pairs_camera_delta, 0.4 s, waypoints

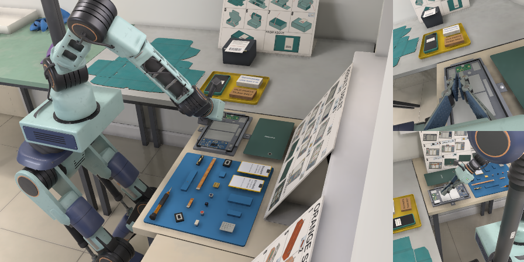R 81 -52 1492, 34 11 94, 92 16 -35, 3. Base. Camera 1642, -8 -82 -57

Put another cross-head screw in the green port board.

position x=+18 y=-17 z=+43 rotation rx=+0.1 ry=-0.3 rz=-0.6 grip=+2
